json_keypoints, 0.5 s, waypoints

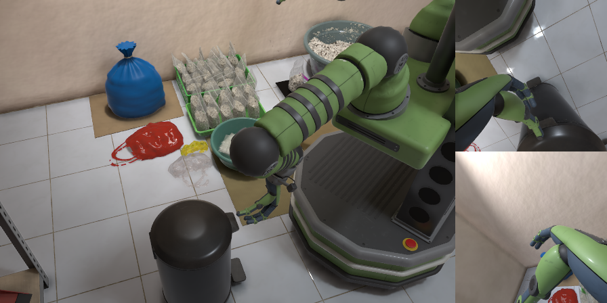R 609 -73 770, 45 88 -18, 90 -44 6, 118, tips 15 -28 141, 23 110 144, 6 110 144. L 232 501 368, 36 80 -49, 20 44 87, 45, tips 15 -11 146, 23 -70 144, 6 -71 144. Camera -245 1122 1463, 46 -52 -72, -75 -66 0
{"right": {"points": [555.5, -178.5, 791.2, 547.1, -42.7, 765.6, 670.8, -103.6, 774.5], "thumb": [15.1, -27.7, 140.8], "index": [23.2, 110.2, 143.8], "middle": [6.2, 110.4, 143.8]}, "left": {"points": [189.3, 404.9, 426.7, 238.7, 514.9, 396.6, 225.7, 486.2, 340.0], "thumb": [15.0, -10.9, 146.2], "index": [23.4, -70.5, 143.6], "middle": [6.0, -70.8, 143.7]}}

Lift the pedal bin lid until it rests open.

{"right": {"points": [555.8, -178.5, 790.9, 547.4, -42.7, 765.5, 671.0, -103.6, 774.2]}, "left": {"points": [212.9, 441.4, 430.1, 262.3, 551.4, 400.1, 249.3, 522.7, 343.5], "thumb": [15.1, -10.9, 146.2], "index": [23.6, -70.5, 143.7], "middle": [6.0, -71.1, 143.3]}}
